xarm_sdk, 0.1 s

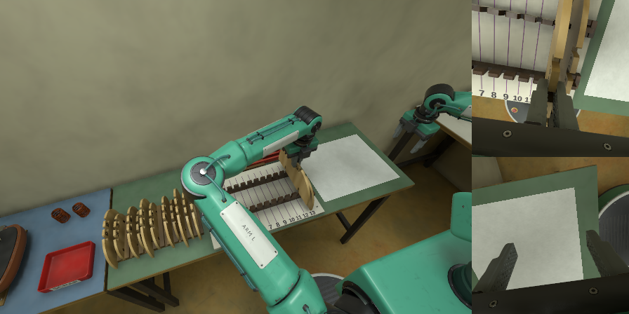R 493 -412 980, 0 0 -100, -100 1 0, 82. L 545 44 987, 0 0 -100, -1 -100 0, 8. Base. Camera 106 392 1646, 63 -17 -76, -31 -95 -5
right.set_servo_cartesian([493.0, -411.8, 980.2, 179.8, 0.0, -90.6])
right.set_gripper_position(634)
left.set_servo_cartesian([545.0, 44.4, 986.9, 179.8, 0.0, -0.7])
left.set_gripper_position(60)
base.move(0.0, 0.0, 0.0)

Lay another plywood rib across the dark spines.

right.set_servo_cartesian([493.0, -411.6, 980.3, 179.8, 0.0, -90.6])
left.set_servo_cartesian([545.9, 44.3, 984.7, 179.8, 0.0, -0.7])
left.set_gripper_position(49)
base.move(0.1, 0.1, 0.0)
